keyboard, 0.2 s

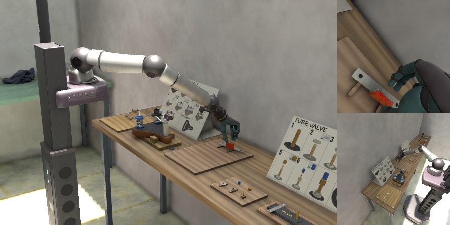R 304 808 1971, 13 98 -16, 75 0 67, 35, tips 15 21 125, 24 71 125, 6 71 125, -10 40 66, -21 39 60. Base. Camera 867, 0 32 95, 100 1 0

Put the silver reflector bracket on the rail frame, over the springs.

> a1 f7 x8 thumb 0 2 0 index 0 -3 0 middle 0 -3 0
